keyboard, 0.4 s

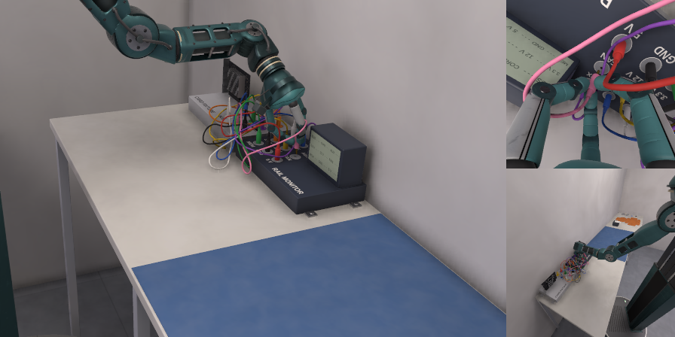R 137 589 1337, 39 92 0, -41 18 89, 6, tips 0 -10 151, 12 7 151, -9 5 151. Base. Camera 677, 3 45 89, 100 -6 0

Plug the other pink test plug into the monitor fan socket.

> a1 f6 w1 x3 thumb 0 -4 4 index 5 3 5 middle -5 3 5
